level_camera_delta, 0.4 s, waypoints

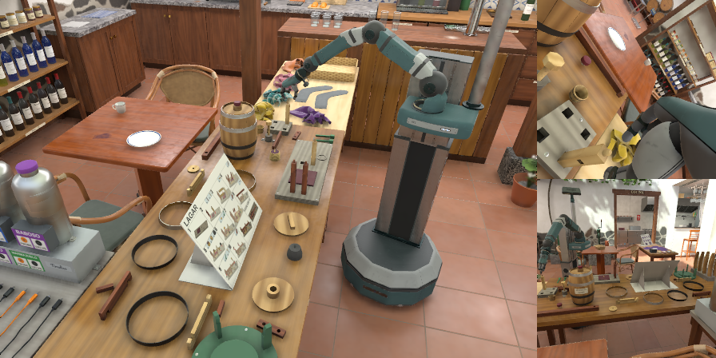R 117 858 2005, 7 97 25, -97 0 26, 25, tips 15 19 124, 15 75 125, 6 44 74. Base. Camera 1049, 0 57 82, 100 0 0

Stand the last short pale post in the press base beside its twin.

R494499505501500500499t500500500i500500500m500500500 B500500499
